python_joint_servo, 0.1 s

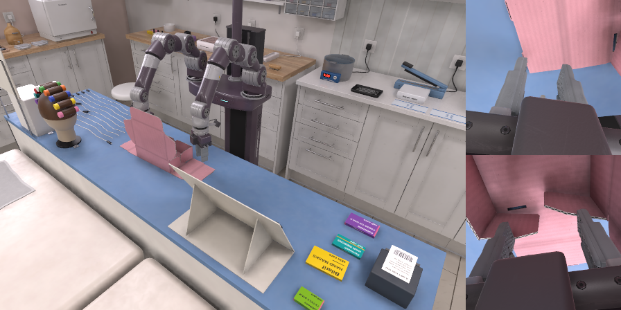R joints -8 44 21 73 0 43 -81, 529 -120 78, -1 0 -100, 100 -1 -1, 75. L joints 3 41 15 85 1 38 -27, 511 211 91, 0 -1 -100, -39 -92 1, 38. Torso joints 705. Base. Camera 1353 941 860, -68 -46 -57, -57 82 2
right.servo_j([-0.144, 0.774, 0.358, 1.270, 0.002, 0.751, -1.413])
right.gripper.move(0.075)
left.servo_j([0.052, 0.724, 0.263, 1.489, 0.012, 0.663, -0.467])
left.gripper.move(0.038)
torso.move(0.705)
base.move(0.000, 0.000, 0.000)

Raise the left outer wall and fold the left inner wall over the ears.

right.servo_j([-0.143, 0.809, 0.354, 1.246, 0.006, 0.766, -1.420])
right.gripper.move(0.076)
left.servo_j([0.159, 0.839, 0.250, 1.378, -0.003, 0.671, -0.273])
torso.move(0.704)
